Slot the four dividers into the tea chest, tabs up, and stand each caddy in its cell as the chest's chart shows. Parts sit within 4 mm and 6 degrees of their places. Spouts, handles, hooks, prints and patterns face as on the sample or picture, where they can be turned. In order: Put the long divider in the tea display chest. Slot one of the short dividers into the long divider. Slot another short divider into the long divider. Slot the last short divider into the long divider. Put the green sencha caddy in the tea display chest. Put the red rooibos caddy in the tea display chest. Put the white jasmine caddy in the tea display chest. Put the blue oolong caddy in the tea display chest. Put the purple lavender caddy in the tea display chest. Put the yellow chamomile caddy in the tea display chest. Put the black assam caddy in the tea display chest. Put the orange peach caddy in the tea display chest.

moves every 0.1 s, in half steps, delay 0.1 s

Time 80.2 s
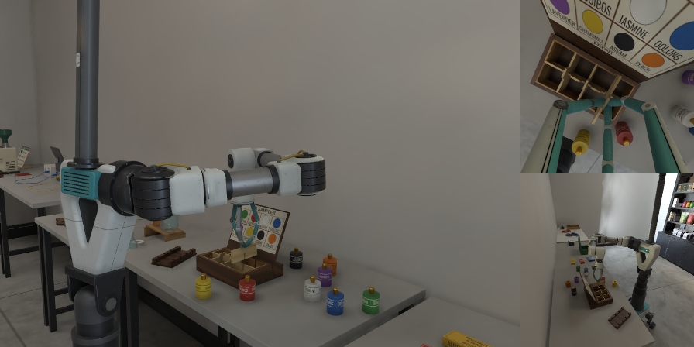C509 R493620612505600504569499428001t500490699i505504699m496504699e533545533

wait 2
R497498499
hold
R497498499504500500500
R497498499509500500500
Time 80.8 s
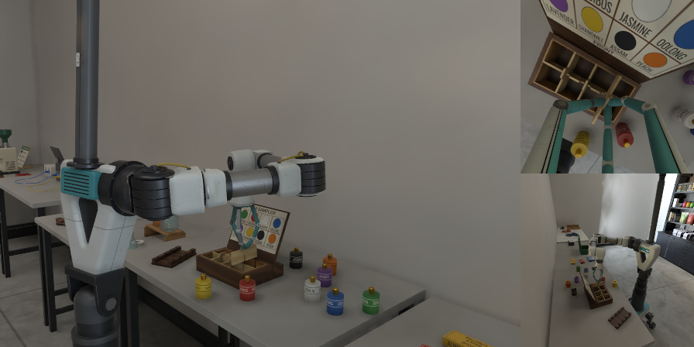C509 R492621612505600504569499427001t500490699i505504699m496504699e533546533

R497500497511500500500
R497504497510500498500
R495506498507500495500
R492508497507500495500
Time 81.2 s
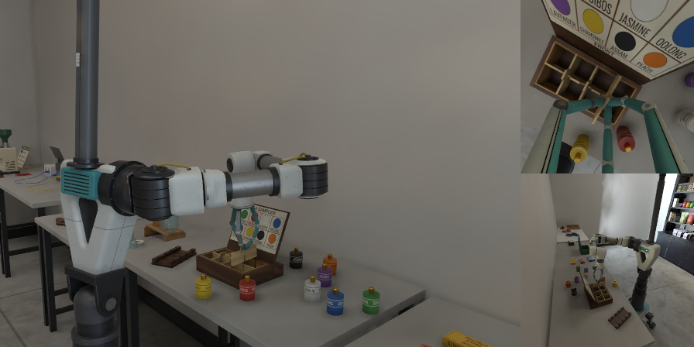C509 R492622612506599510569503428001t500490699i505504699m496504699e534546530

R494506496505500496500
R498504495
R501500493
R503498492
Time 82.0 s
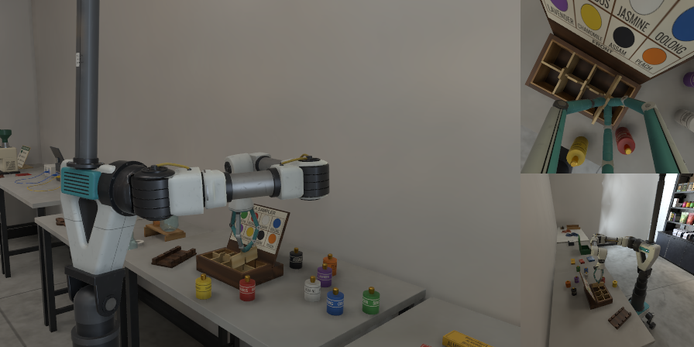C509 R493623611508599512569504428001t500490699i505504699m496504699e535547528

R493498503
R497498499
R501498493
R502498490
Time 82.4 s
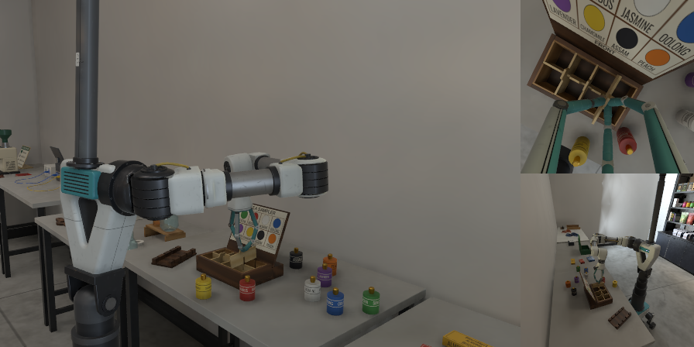C509 R492623612507599512569503428001t500490699i505504699m496504699e534546530

hold
R496498500
R491498504
R490498507
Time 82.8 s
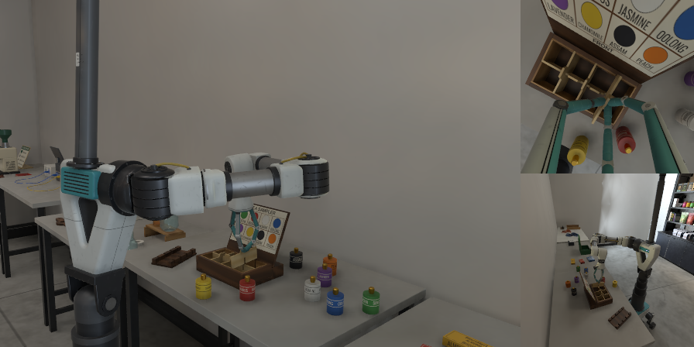C509 R492623611507599512569503428001t500490699i505504699m496504699e535546528

hold
R499498498498498501500
R502498495497500503500
R504498494497504503500
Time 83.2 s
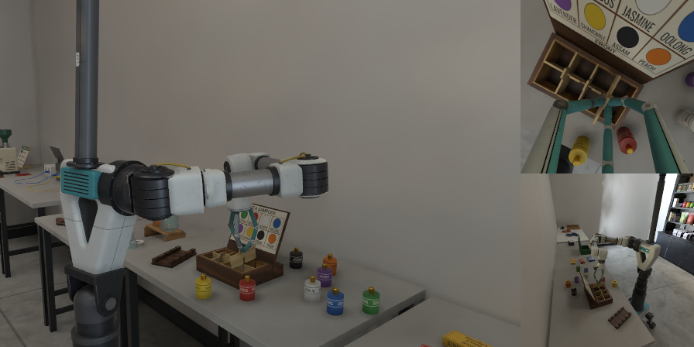C509 R492623611507599511569503428001t500490699i505504699m497504699e534546530

R503500497494506507500
R503502501491506510500
R500502504491502508500
R498500505495496504500
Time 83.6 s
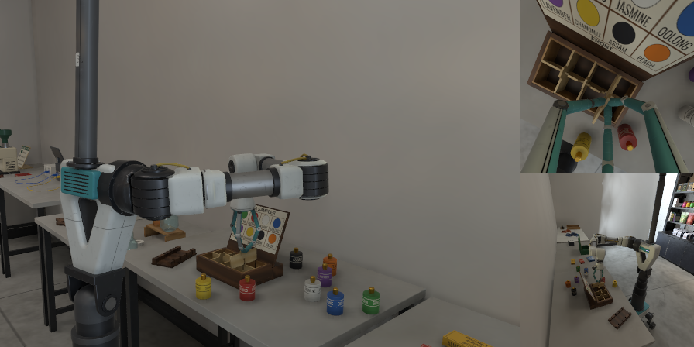C509 R492624611502600507567504426001t500490699i505504699m497504699e535547529

R493498503500492500500
R493498503502488499500
hold
R498500501500500500500
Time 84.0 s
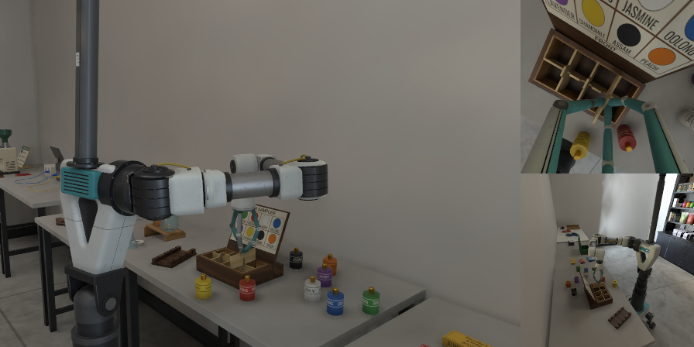C509 R492624611501600506571504429001t500490699i505504699m497504699e534547530

R501498497500508500500
R502498495500512500500
hold
R498498501500500500500
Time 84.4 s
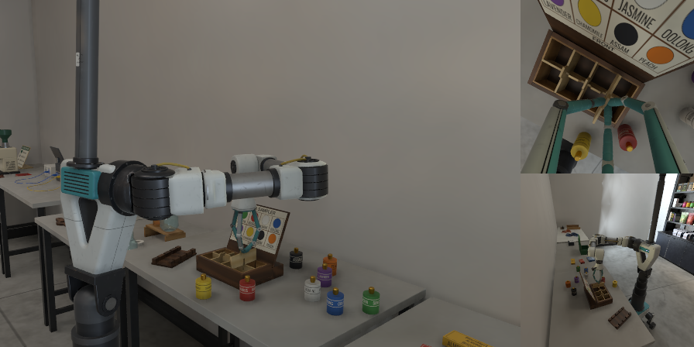C509 R492624611501600506568504426001t500490699i505504699m497504699e534548530

R495498502500492500500
R493498505500488500500
hold
R498502501498500501500
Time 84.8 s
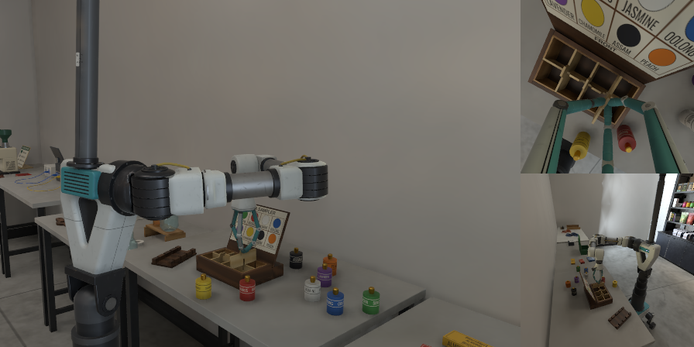C509 R492624612501600506571504429001t500490699i505504698m496503699e534548530

R500502500498506501500
R499502498
hold
R497498499
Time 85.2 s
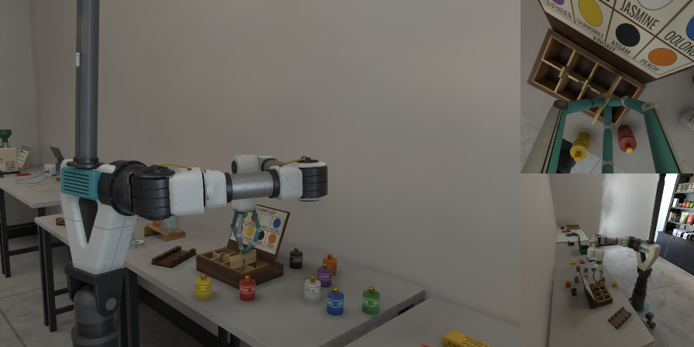C509 R492625612500600505569503428001t500490699i505504698m497503699e534548530

hold
hold
R500504500
R500510500
R499518498
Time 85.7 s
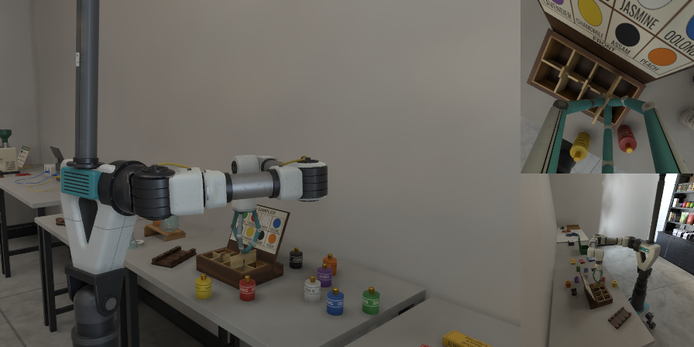C509 R492625612500600505569503428001t500490699i505504698m497503699e534548530

R497520499
R497522499
R497524499
R497522499
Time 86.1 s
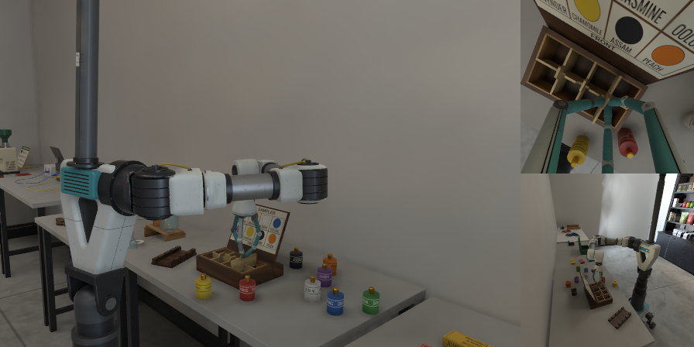C509 R493629612500600505569504428001t500490699i505504699m497503699e534550530

R497518499
R498512501502500499500
R498508501t500509497i490494496m510493495
Rt500503499i497498499m504498499
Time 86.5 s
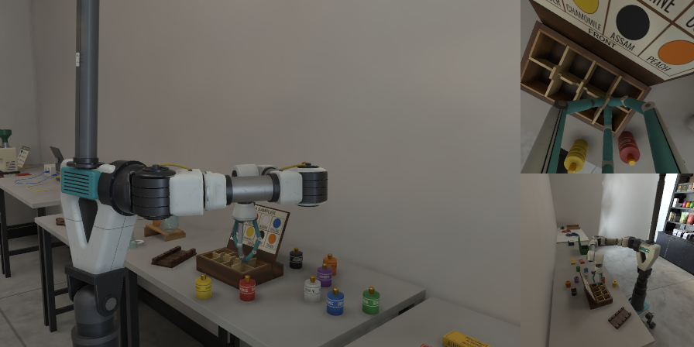C509 R493633612500600505569504428001t500490699i505504698m496503699e534552530

R497500499t500499500i501500500m499500500
Rt500499500i501500500m499500500
Rt500498500i502501500m499501500
Rt500498500i502501500m498501500
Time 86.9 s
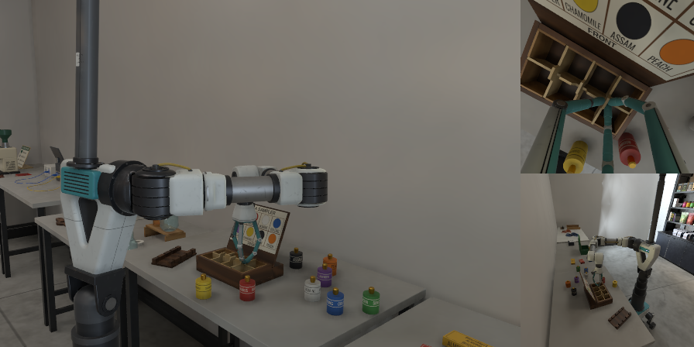C509 R493634612501600506569504428004t500488699i506505699m495504699e534552530

Rt500497500i503502500m497502500
Rt500497500i502501500
Rt500497500
hold
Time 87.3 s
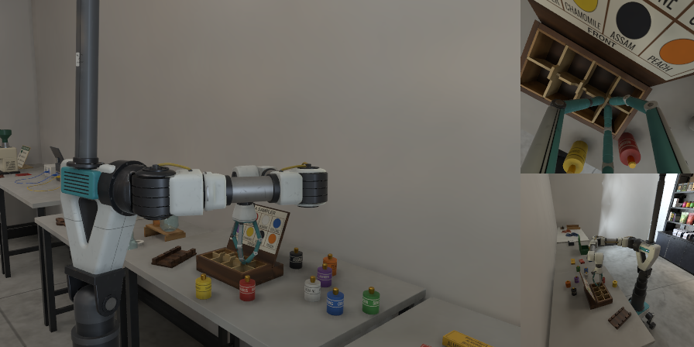C509 R493634612501600506569504428010t500486699i509506699m492506699e534552530

Rt500497500
R497496499
hold
R499492498
R499490498
R497488499
R496488500t500502501i502501500m497501500
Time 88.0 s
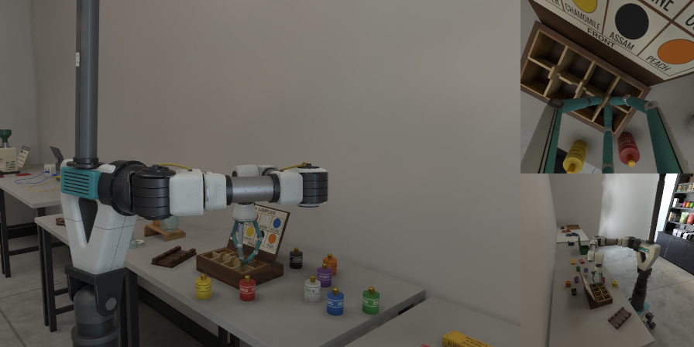C509 R493633611501600506569504428013t500483699i509506699m492507699e534552530

R496490502i503501500m496501500
hold
Rt500501500
hold
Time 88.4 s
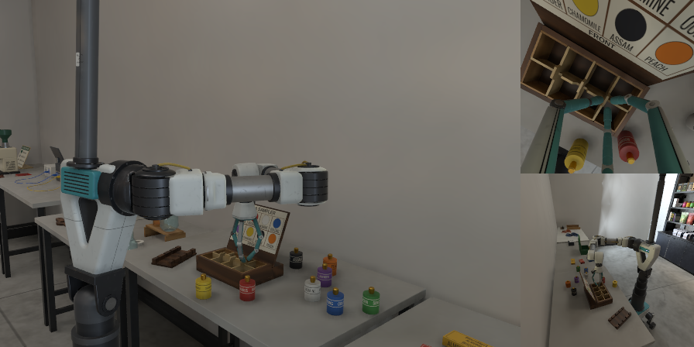C509 R493631612501600506569504428015t500485700i512507699m488507699e534551530

hold
R497478499t500495500i505503501m495502500
R499460498t500494500m494503500
R509446492500502500500i505502500
R525448482498504501500i502501500m498501500
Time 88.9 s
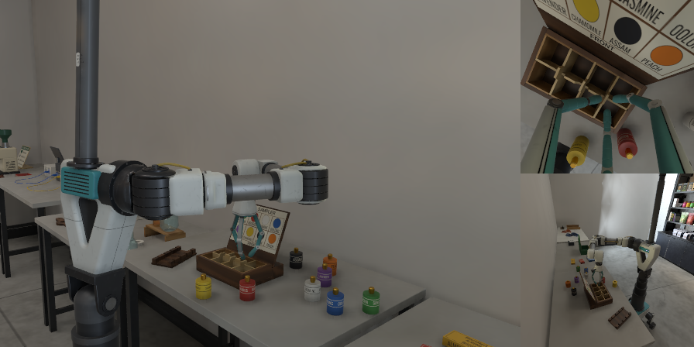C509 R493627612500600506569504428026t500481700i516510700m483510699e534550530

R552458469498508501500e514478446
R575470456498512501500
R593480444497516499500
R604484437497518499500
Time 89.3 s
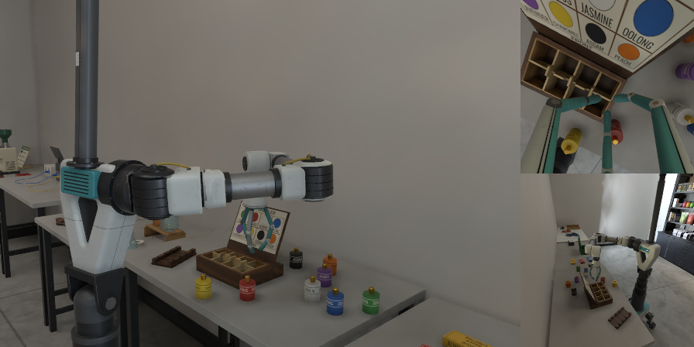C509 R504620605500600505565504424028t500480700i517510700m482510699e536546522

R607488436498518501500
R609490435498518501500
R611494434497518499500
R610494437497518499500
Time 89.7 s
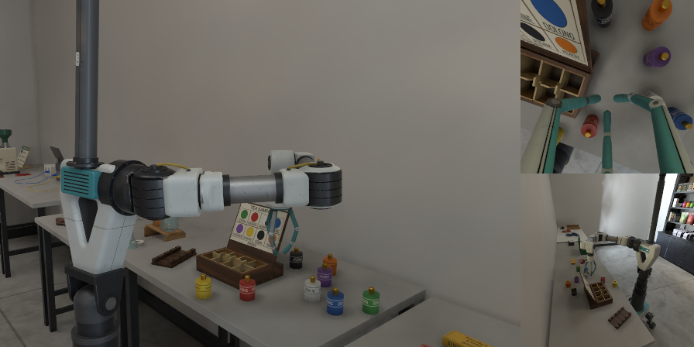C509 R524619594500600504556503417028t500480700i517510700m482510699e539547505

R610494437497518499500
R610494437497518499500
R611494434497518499500e495496443
R611494434499516498500
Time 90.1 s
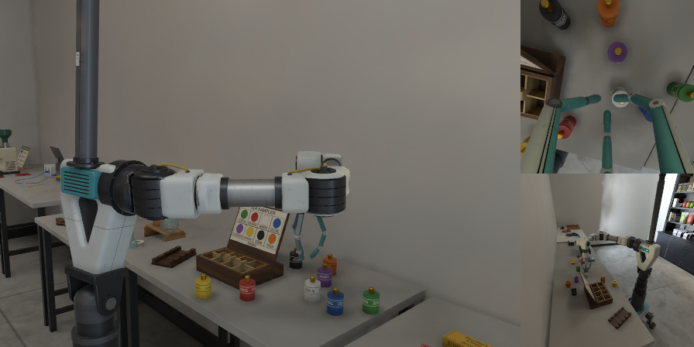C509 R544618582500600502546502411028t500480700i517510700m482510699e538548493

R609492435500516500500
R610494437498518501500
R610496437497518499500
R610500437497518499500
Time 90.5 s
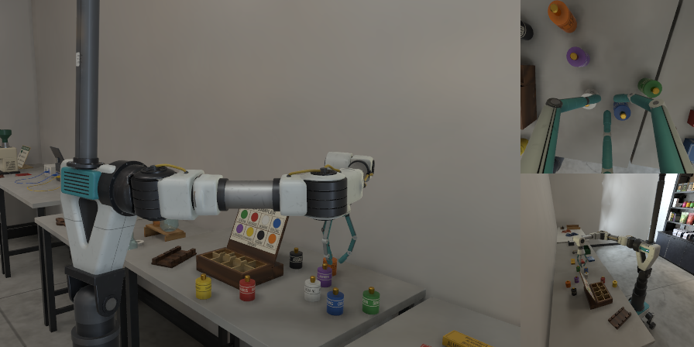C509 R565618570499600502536502407028t500480700i517510700m482510699e537548485

R604502437497518499500
R593508444499516498500
R573520457499512498500
R550532469499508498500
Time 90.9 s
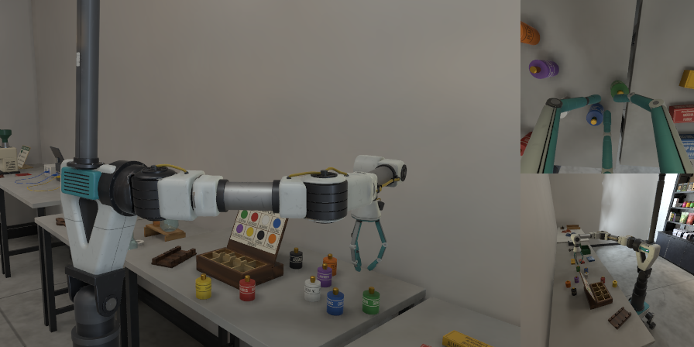C509 R584619559499600501526501403028t500480700i517510700m482510699e537549482

R526538484
R508538494
R497524499
R496510500
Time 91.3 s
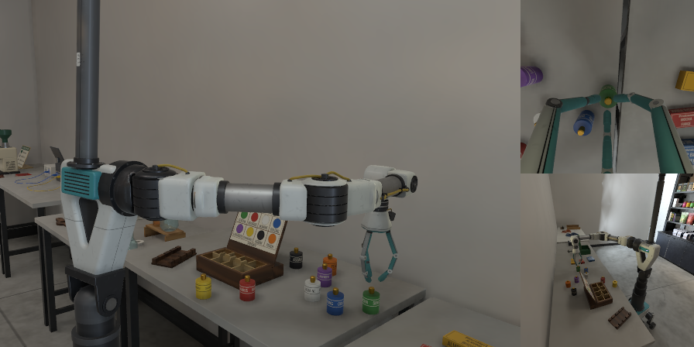C509 R589626556499600500524500403028t500480700i517510700m482510699e537551483

hold
hold
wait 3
R496494500
hold
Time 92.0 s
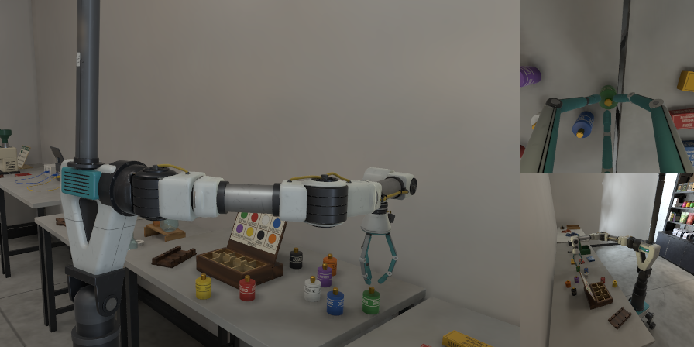C509 R589627556500600500524500403028t500480700i517510700m482510699e537551483

hold
hold
R492504492
R492514486
R492524486
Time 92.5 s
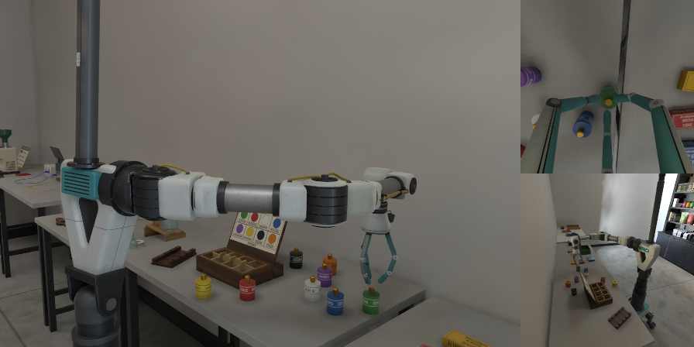C509 R588627556500600500524500403028t500480700i517510700m482510699e537551482

R494530492t500503500i497498500m502499500
R495526498t500506500i495497500m504498500
R496520500
Rt500506500i495497500m504497500
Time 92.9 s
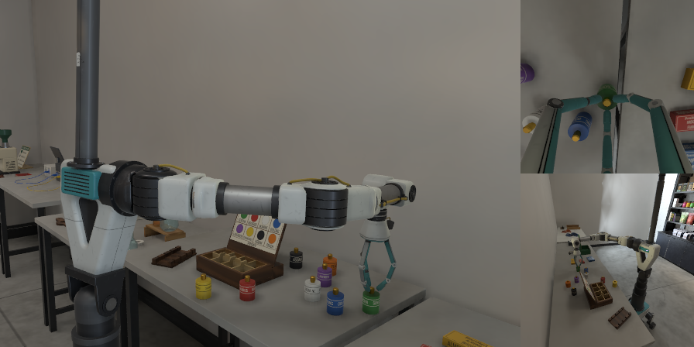C509 R588632554500600500524500403023t500483700i515509700m484509699e537553481

R498502501t500506500i495497500m504497500
Rt500501500i495497500m504497500
Rt500502499i498499499m502499499
Rt500508497i491494496m509495496
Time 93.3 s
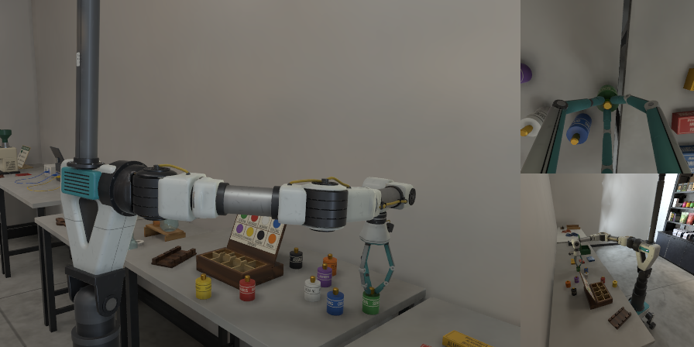C509 R588634554500600500524500403014t500488700i511507700m487507700e537553481

Rt500515495i484490493m517491493
Rt500518493i479487490m522488491
R496486500
R496468500i479488490
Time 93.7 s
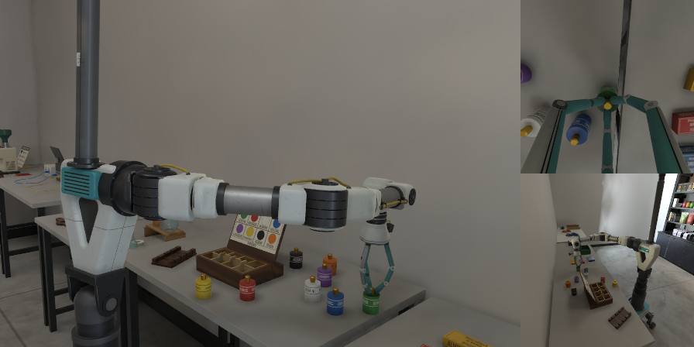C509 R588634554500600500524500403011t500489699i510506700m488507699e537553481

R485448506t500515494e501482502
R467438519
R444438537
R423440553
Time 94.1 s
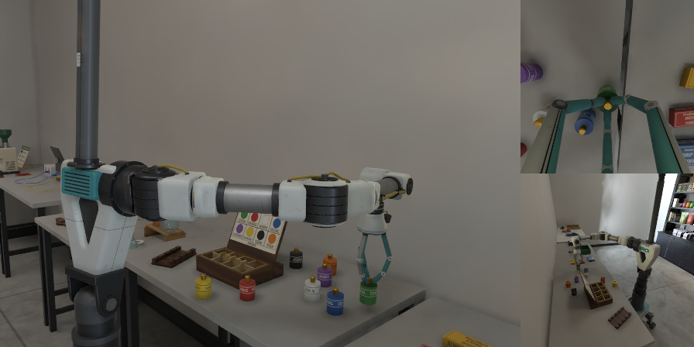C509 R585626557500600500523500403011t500490699i510506699m488507699e537551480

R410446563
R402448567
R399454568
R397458569
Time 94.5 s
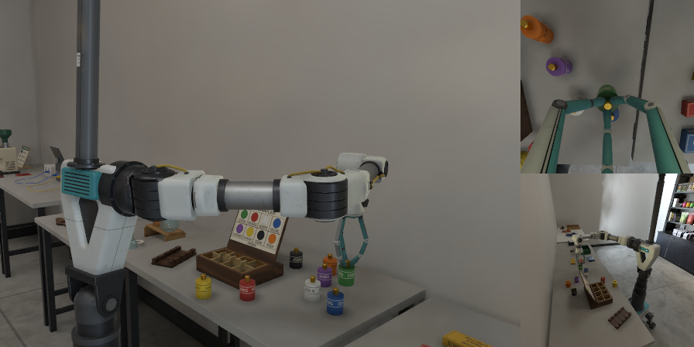C509 R569617568500600500524500403011t500490699i510506699m488507699e537548484

R397462569e506482548
R394466568
R392472567
R392476567
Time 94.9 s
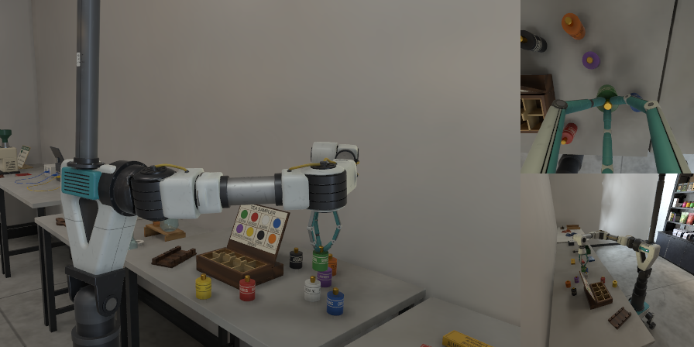C509 R551610581501600500523500403011t500490699i510506699m488507699e538545492

R392480567
R391482565t500515495i478488490m521487490
R389484566e496488571
R390484568e492484578
